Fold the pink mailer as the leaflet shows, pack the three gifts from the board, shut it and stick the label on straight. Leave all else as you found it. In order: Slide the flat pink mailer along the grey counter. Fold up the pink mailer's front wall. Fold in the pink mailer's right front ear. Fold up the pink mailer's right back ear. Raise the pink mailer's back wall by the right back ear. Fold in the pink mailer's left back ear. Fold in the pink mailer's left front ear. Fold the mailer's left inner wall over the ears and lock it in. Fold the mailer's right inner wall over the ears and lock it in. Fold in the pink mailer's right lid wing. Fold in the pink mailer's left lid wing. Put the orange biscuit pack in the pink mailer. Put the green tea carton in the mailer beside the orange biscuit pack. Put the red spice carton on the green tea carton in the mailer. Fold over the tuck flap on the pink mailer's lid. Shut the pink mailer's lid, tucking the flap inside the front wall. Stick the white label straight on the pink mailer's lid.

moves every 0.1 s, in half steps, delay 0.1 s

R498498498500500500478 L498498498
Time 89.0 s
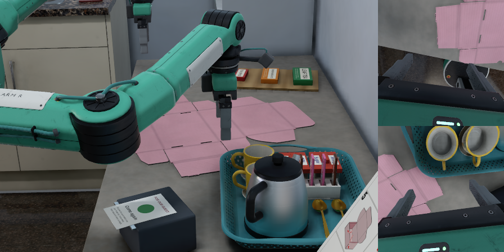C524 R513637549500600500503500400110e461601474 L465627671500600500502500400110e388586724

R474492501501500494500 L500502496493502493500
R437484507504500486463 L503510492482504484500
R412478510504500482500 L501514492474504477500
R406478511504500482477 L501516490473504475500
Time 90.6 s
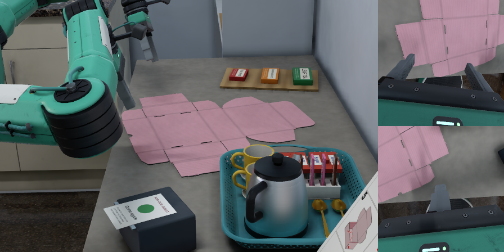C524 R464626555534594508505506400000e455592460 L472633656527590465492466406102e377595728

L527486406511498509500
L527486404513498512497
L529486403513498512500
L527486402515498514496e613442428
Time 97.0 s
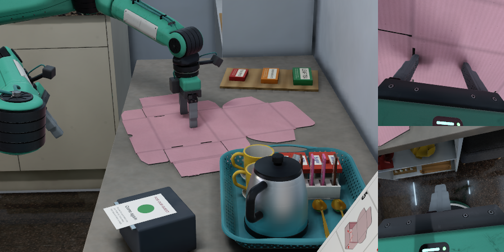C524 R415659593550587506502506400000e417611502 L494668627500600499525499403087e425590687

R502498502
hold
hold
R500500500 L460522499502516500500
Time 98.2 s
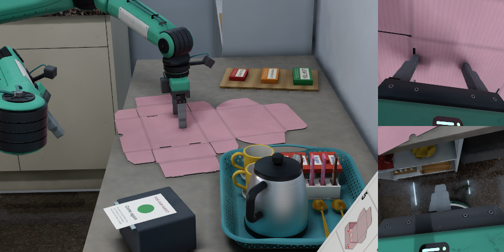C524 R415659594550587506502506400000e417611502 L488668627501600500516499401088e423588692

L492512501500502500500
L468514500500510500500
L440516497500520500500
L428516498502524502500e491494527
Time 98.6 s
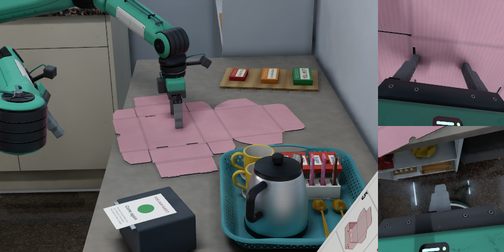C524 R415659594550587506502506400000e417611502 L485668627502600499511499401088e423588694

L430516498502522504500e491494523
L438516499502520504500
L442516499502518502500
L448516500502516502500
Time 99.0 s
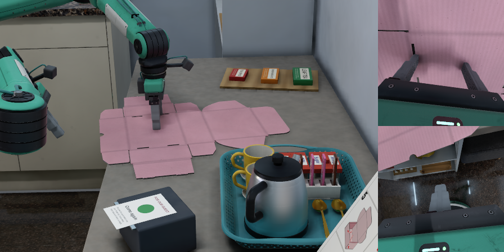C524 R415659594550587506502506400000e417611502 L472667626502600499496499400088e420585700

L452516500502512504500
L460516501502510502500
L464516500502510502500
L468516500502508504500
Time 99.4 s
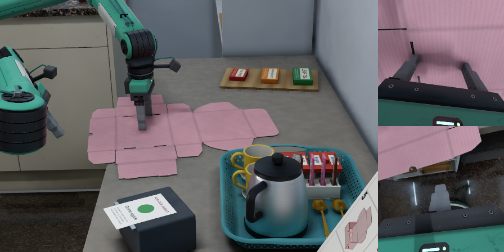C524 R415659594550587506502506400000e417611502 L464667626502600499488499401088e419584704

L472516501502506504500e502504496
L478516501502504502500
L482518502502504502500
L488522503502502502500
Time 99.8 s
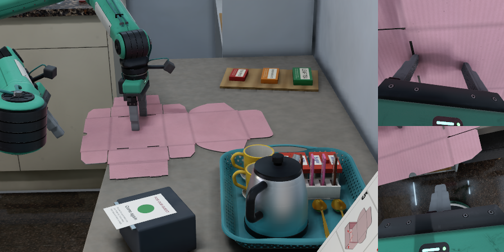C524 R415659594550587506502506400000e417611502 L461667626502600499485499401088e418583705

L494526503502498502500
R500500500
hold
hold
L494526503502498502500
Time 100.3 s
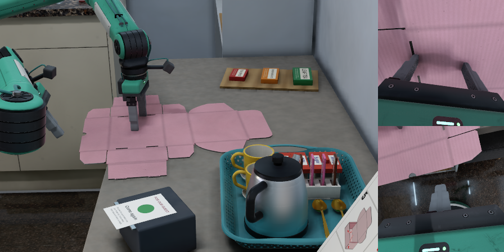C524 R415659594550587506502506400000e417611502 L461667626501600499484499401088e418583705

R504498496
R535492472500498504500
R568488447497494510500
R584488437496494514500
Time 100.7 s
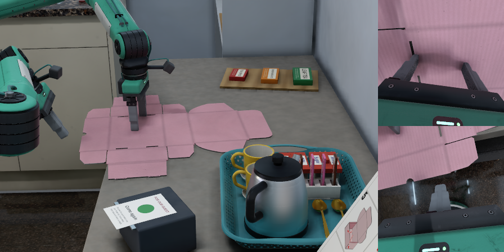C524 R421658590548588506503506400000e415610498 L461667626501600499484499401088e418583705

R585490441498494514500
R587492448498494514500
R586494452498496516500
R588498456496496518500
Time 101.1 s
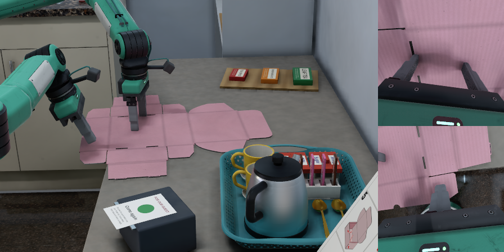C524 R440656577537593507507505400000e406605483 L461667626501600499484499401088e418583705

R589498460496496518500
R590498466498498518500
R590500470498500518500
R594504475496500520500
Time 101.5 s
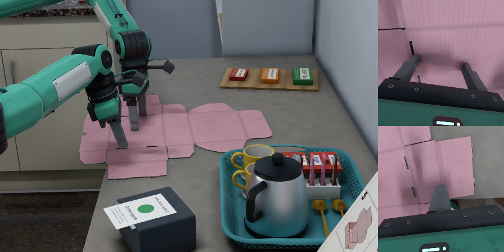C524 R459656569523597506509504400000e405604481 L461667626501600499484499401088e418583705

R599504477493500523500
R599508481493500525500
R588514484494500521500
R559528491494500513500
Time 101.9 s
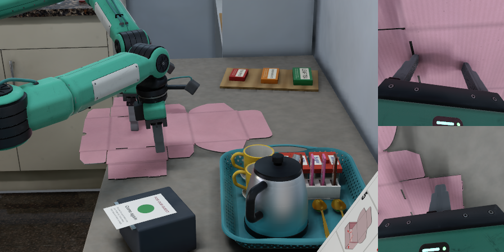C524 R481658564505600502508502400000e413604493 L461667626501600499484499401088e418583705

R529538495495502506500
R508544499
R498542500
R486528500 L494522503
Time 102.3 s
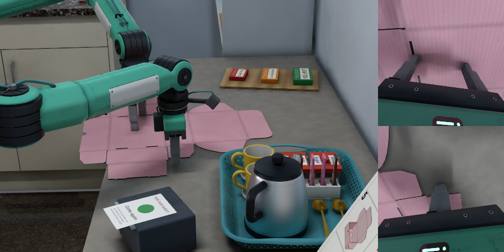C524 R487666563500600500508500400000e417607501 L461667626501600499484499401088e418583705

R476510499 L494518503
R466508496500502502500 L490516503
R462508496500506502500 L486516502
R462508494500508502500 L482516502
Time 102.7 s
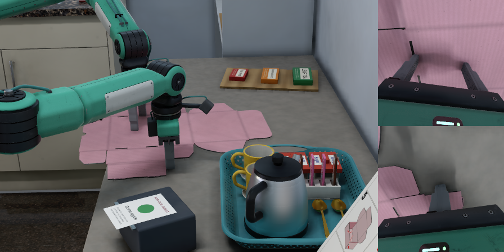C524 R483667562501600500506500400000e415608498 L460667626501600499484499401088e418583705

R464508494500506502500 L482516502
R464508494500508502500 L482516502
R464504496500508502500 L484518502
R478486497500504504500 L488522503
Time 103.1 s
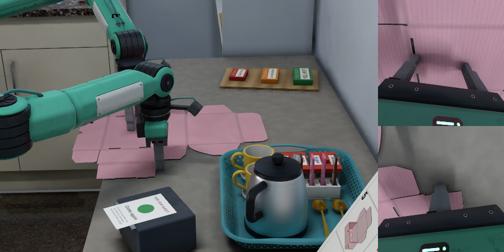C524 R477667561502600500500501400000e413608493 L458667626501600499484499401088e418583706

R492466499 L494526503
R475450503 L498526504
R445452506500500498500
R426468516501500490500
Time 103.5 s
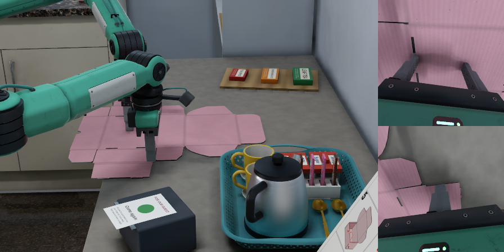C524 R471660561501600500499500400000e411605490 L457667626501600499484500401088e418583706

R420484527502500482500
R417494541503500476500
R416496547503500472500e486492480
R416498549503500472500e493496491 Le505510493
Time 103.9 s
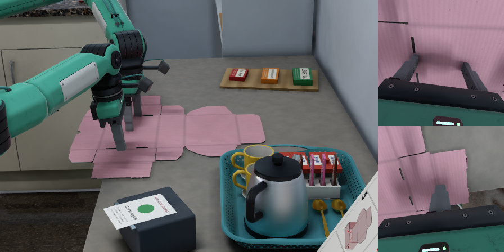C524 R453656568516599502499502400000e406604483 L457667626501600499484500401088e418583706

R418498547503500476500
R420500549505498478500
R422504549504498480500
R424506552502498482500
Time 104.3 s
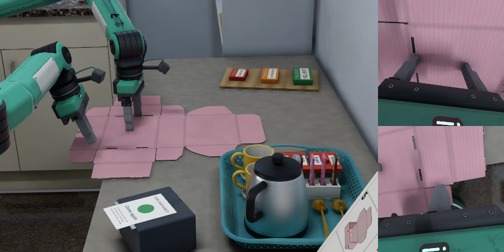C524 R435656578535594504500505400000e406604483 L457667626501600499484500401088e418583706

R423508554502498482500
R423510556502500482500
R430512552502500484500
R458508533
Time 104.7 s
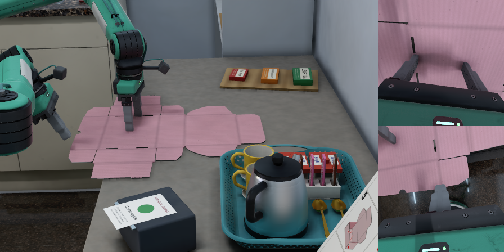C524 R419658590548588506502506400000e413607494 L457667626501600499484500401088e418583706

R486502513500498498500
hold
R502500498500500500500
R500506500
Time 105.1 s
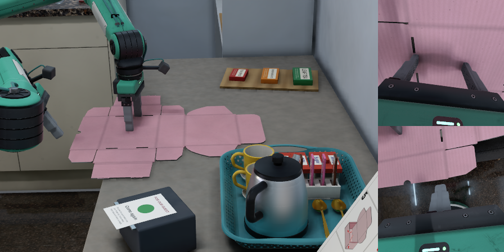C524 R415659592550586507502506400000e417609501 L457667626501600499484500401088e418583706

R492538501499500494500 L498530504
R488568501500500486500 L498534504
R504568500500500480500
R524548499500500480500
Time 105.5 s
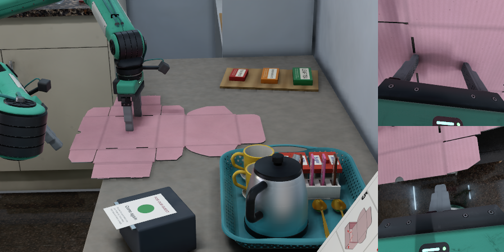C524 R414669592556582506503506400000e417614503 L457667625501600499484500401088e418583706

R538516498501500488500
R542484499502498498500
R536452500505496509500
R530436499508494519500
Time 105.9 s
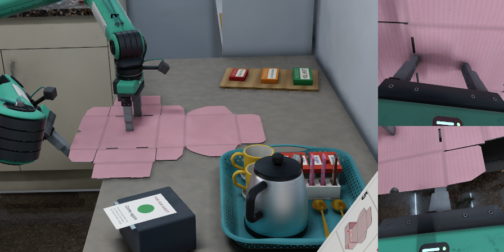C524 R421670592561579508504507400000e416616501 L457667625501600499484499401087e418583706

R540440501509494527500 L496536504
R548452500510494531500
R557468498512496532500
R561484499510496531500
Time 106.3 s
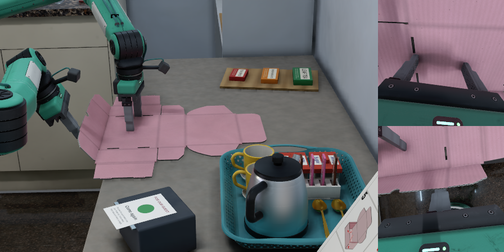C524 R429658592543589516506515401000e412606492 L457667625501600499485499401087e418583706

R563498499507498531500
R564512499503500527500
R556526500502500518500
R540536501
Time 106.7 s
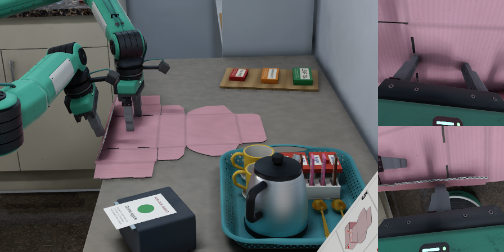C524 R442659592523595521504520402000e411605489 L457667625501600499485499401087e418583706

R522528501500500502500
R510516499
R494492499498502498500
R474470499498502496500
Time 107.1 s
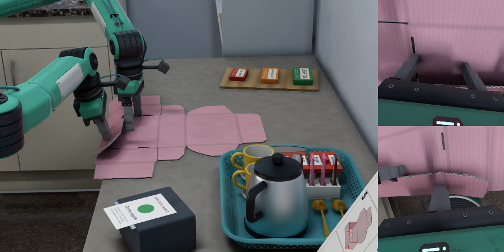C524 R444661592521595521504521402000e411607490 L457667625501600499485499401087e418583706

R452464500499500490500
R435474503500500484500
R433488502500500484500
R440500493499500490500e493494487
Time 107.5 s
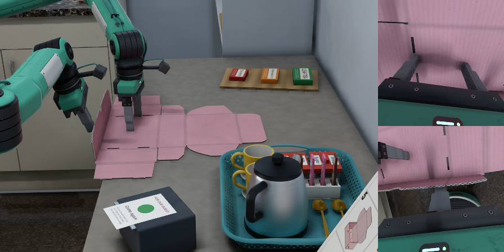C524 R433655592530593520505520402000e410604488 L457668625501600499485499401087e418583706

R461512457500500502500e471500458
R485520424501500512500e444504423
R505518424500500514500e446506431
R524510446501500512500
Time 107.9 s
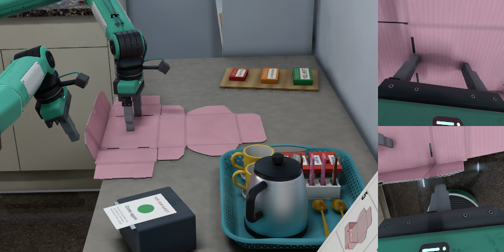C524 R427657581528594521504520402000e404604479 L457668625501600499485499401087e418583706

R553502478
R578496503
R582500526
R572506540498500502500
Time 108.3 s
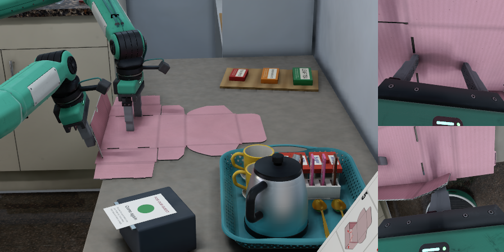C524 R439658577524595521503521402000e400604475 L457668625501600499485499401087e418583706

R552514558499500506500
R532520570501500510500
R506524573501500512500
R484524571501500510500
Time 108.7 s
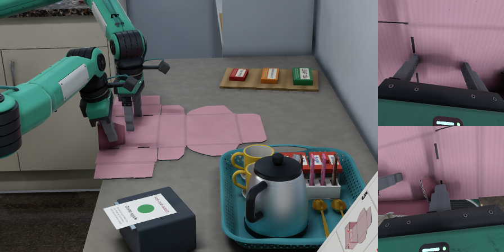C524 R449661590518596521502521402000e410606488 L457667625501600499485500401087e418583706

R466520552499500506500e521508541
R460516532e511504523
R472508515e505502511
R491500505
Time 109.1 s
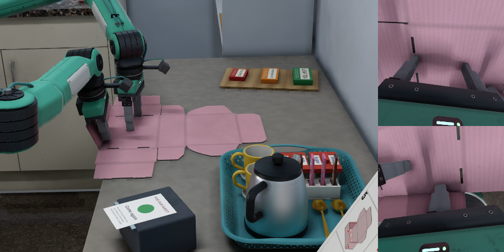C524 R442664600515597520502520402000e415608498 L457667625501600499485499401087e418583706

R506476499
R519446494
R513420489
R500412486500500502510
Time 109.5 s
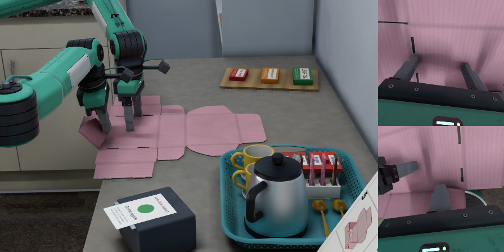C524 R444656600514597521502520402000e415605498 L457668625501600499485499401087e418583706

R496430479500500502508
R501458472498502500534
R516480466494504499500
R533494461492504501540
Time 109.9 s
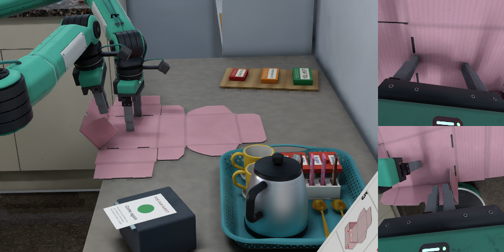C524 R444643594515597519501519402020e414597494 L457667625501600499485499401087e418583706

R545500461492502501524
R554504464492502503522
R568518468491502509500
R582534471490500513510
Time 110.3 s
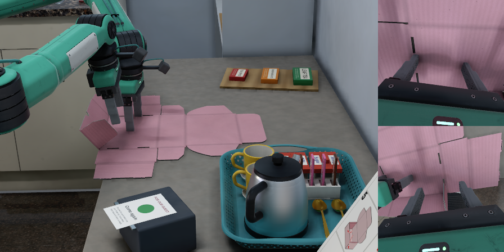C524 R454643586512598513499513401071e413596493 L457667625501600499485499401087e418583706

R587548476492498515500
R583554479494498515500
R569558482495496509500
R554560486496492504500
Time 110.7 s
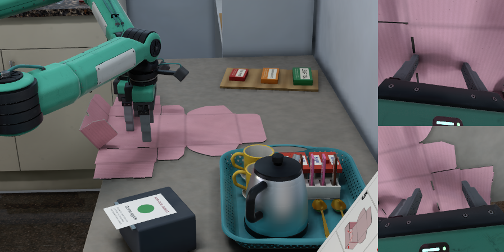C524 R473654581501600508499508400081e417600500 L457668625501600499485499401087e418583706

R537558490498490500500
R523550495498492498500
R510540497498494498500
R502528500
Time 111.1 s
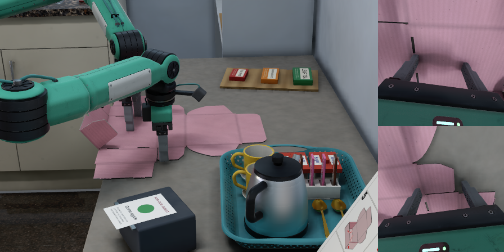C524 R480665579500600506505506400081e418606505 L457667625501600499485499401087e418583706

R500514500e500502502
hold
R500512500
hold
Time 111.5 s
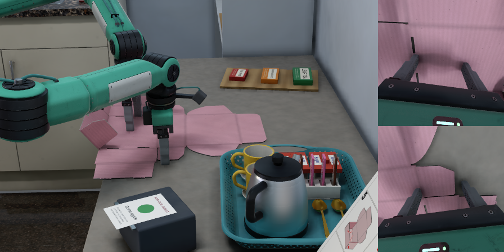C524 R480667579500600505506505400081e419606506 L457667625501600499485499401087e418582706

R500512502
R503510510
R504508519
R507504525504498498500
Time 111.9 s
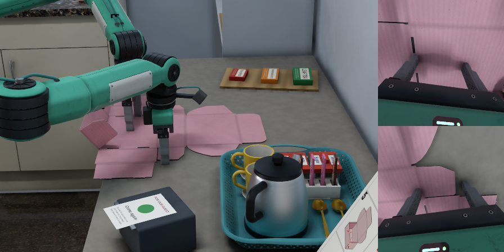C524 R480667579500600504505504400083e419606507 L457667625501600499485499401087e418582706

R507504527
R506502519
R503502510506498499500
R501496508511498489500
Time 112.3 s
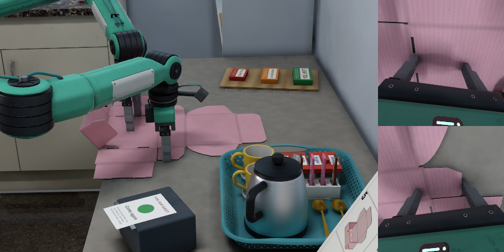C524 R481667582500600504506504400083e420606510 L457668625501600499485499401087e418582706

R501488508514500480500
R501484508519500474500
R501482508523502474500
R501482508527502475500
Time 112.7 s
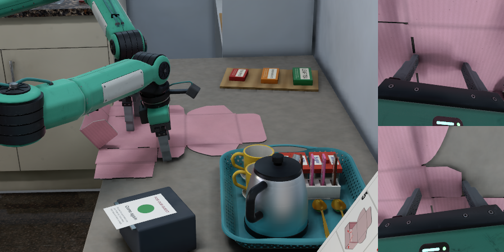C524 R481665582515598514506513401083e417607502 L457667626501600499486499401087e418582706

R499480510529504477496
R498468514528504481500
R500460520525502489500
R500462534511500505486
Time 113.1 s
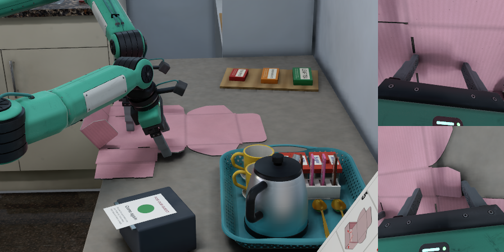C524 R481659583530590530506530405080e411609491 L458668626501600499486499401087e418582706

R503470547495496522476
R508482553485498528500
R511490548481502528492
R509500547479502526500
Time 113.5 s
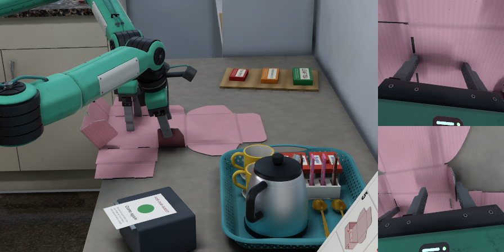C524 R482654592516595525502525403049e417606500 L458668626501600499486499401087e418582706

R508510551477498524495
R508524551478498518500
R506536549483500510500
R504548535488500503500
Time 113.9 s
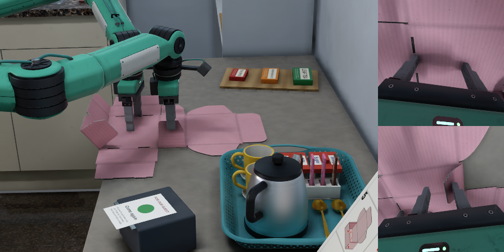C524 R484657602501600510500510400044e424602523 L458667626501600499486499401087e418582706

R502548520490500499500
R501530508494500499500
R502506500498502500500
R501482488502514500500
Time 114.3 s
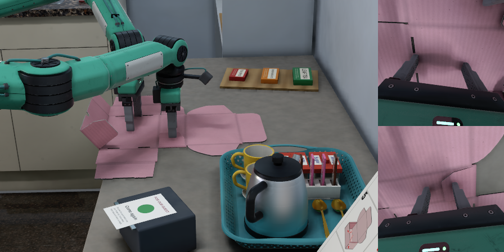C524 R484665606500600503499503400044e425605533 L458667626501600499486499401087e418582706

R499464478504528500500
R497456470506534501500
R495460469506534503503
R496466467508534503500
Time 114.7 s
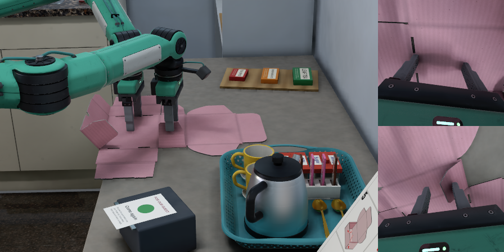C524 R484657601500600506479506402044e425602527 L458667626501600499486499401087e418582706

R495468469508536503509
R497470471507536505500
R497474475507534505511
R497478477506534505500
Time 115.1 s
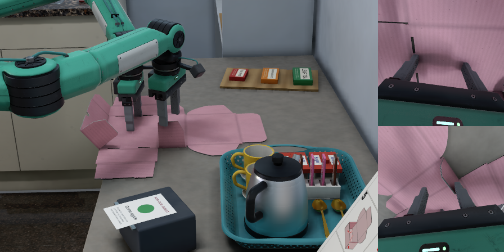C524 R483650595500599512454510412063e423600519 L458667626501600499486499401087e418582706

R496480479506534505507
R496482483506534505500
R493484487507534505500
R481488490507534505500
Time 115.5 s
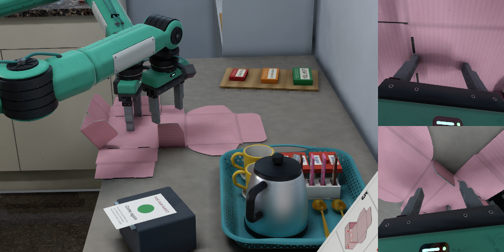C524 R482646591500599516432512428072e421599512 L458668626501600499486499401087e418582706

R463492492506534505500
R438494495506534505500e480494449
R418494497507534505500
R402494495506534505500
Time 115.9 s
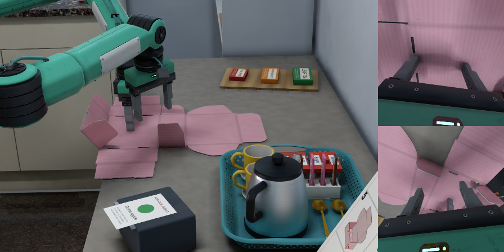C524 R471644589502598521415513449072e418598503 L458667626501600499486499401087e418582706

R398494494506534505500
R404494495506534505500
R418498499505534507500
R442504499505534509500
